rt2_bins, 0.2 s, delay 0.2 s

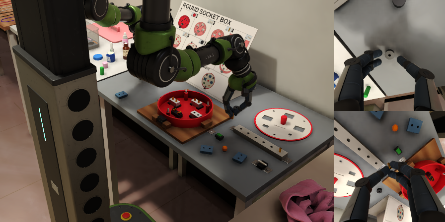R 399 -195 100, -12 8 -99, -80 59 15, 0, tips 0 -7 145, 12 10 147, -12 3 146. L 393 324 39, 3 6 -100, -49 -87 -7, 33, tips 0 26 146, 12 -24 147, -12 -24 147. Base. Camera -493 -922 836, 53 65 -55, 77 -63 1

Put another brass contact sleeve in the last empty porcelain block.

0 118 161 122 128 128 134 255 128 128 128 128 128 128 128 128 128 128 128 128 128 128 128 189 128 128 128 128 128 128 128 128 128 128 128 128
